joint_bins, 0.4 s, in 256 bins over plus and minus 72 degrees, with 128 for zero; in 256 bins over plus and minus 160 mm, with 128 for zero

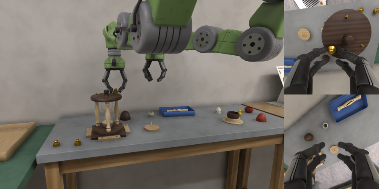R joints -2 15 72 25 121 147 -92, 592 -175 227, 0 1 -100, -82 -58 0, 32, tips 19 -24 146, 18 24 146, -18 24 146, -18 -23 146. L joints -17 34 50 18 46 -129 -58, 628 32 190, -1 0 -100, 52 85 0, 24, tips 19 20 146, 18 -20 147, -18 -20 146, -18 19 147. Torso joints 825. Base. Camera -131 440 334, 79 -58 -20, -60 -80 -1

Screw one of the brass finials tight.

128 128 128 128 128 128 128 65 128 128 128 128 128 128 128 128 128 128 128 128 128 127 130 126 126 131 142 12 128 127 128 128 128 128 128 129 128 128 127 128 128 128 128 128
